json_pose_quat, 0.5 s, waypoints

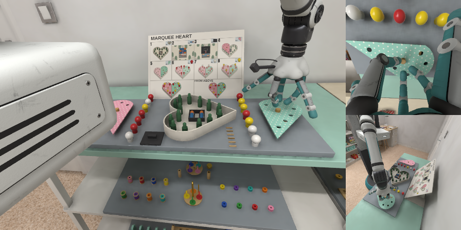R 685 -283 880, 0 0 -100, 85 -53 0, 26, tips 0 -21 146, 113 -37 129, 13 17 147, -12 17 146, -113 -36 129. Base. Camera 58 -228 1179, 75 42 -52, 45 -89 -8
{"arm": {"position": [0.685, -0.283, 0.880], "rotation": [0.002, 0.874, 0.486, 0.001], "gripper": 0.026, "thumb": [0.000, -0.021, 0.146], "index": [0.113, -0.037, 0.129], "middle": [0.013, 0.017, 0.147], "ring": [-0.012, 0.017, 0.146], "little": [-0.113, -0.036, 0.129]}, "base": [0.000, 0.000, 0.000]}

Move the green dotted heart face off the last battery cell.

{"arm": {"position": [0.685, -0.284, 0.854], "index": [0.113, -0.037, 0.128], "ring": [-0.012, 0.016, 0.146], "little": [-0.112, -0.037, 0.129]}}
